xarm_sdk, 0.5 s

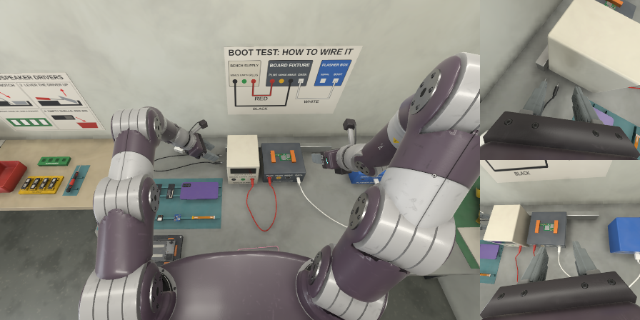R 435 -294 256, 62 10 -78, 18 -98 1, 49. L 593 81 94, 18 -59 -79, -95 -30 0, 50. Base. Head -3 54. Camera 16 -4 844, 58 -3 -81, -5 -100 0
right.set_servo_cartesian([435.4, -294.3, 256.5, 179.5, -38.6, 10.4])
right.set_gripper_position(445)
left.set_servo_cartesian([593.4, 81.1, 94.2, 179.7, -38.3, -72.5])
left.set_gripper_position(453)
base.move(0.0, 0.0, 0.0)
head.move(-2.9, 54.4)

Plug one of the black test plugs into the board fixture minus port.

right.set_servo_cartesian([435.2, -294.6, 256.3, 179.6, -38.6, 10.4])
left.set_servo_cartesian([599.3, 74.3, 38.6, 180.1, -37.8, -74.8])
base.move(0.2, 0.1, 0.0)
head.move(-2.7, 54.4)
